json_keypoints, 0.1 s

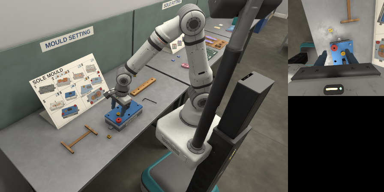R 312 344 147, 9 12 -99, 98 15 10, 61. Base. Camera -323 750 885, 56 -52 -64, -64 -77 6
{"arm": {"points": [302.0, 329.3, 265.8, 272.6, 338.2, 142.9, 352.2, 350.0, 151.4]}, "base": [0.0, 0.0, 0.000]}

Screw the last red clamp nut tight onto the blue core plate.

{"arm": {"points": [295.0, 320.1, 299.8, 271.5, 340.0, 176.0, 355.7, 351.4, 192.0]}, "base": [0.1, 0.0, 0.000]}
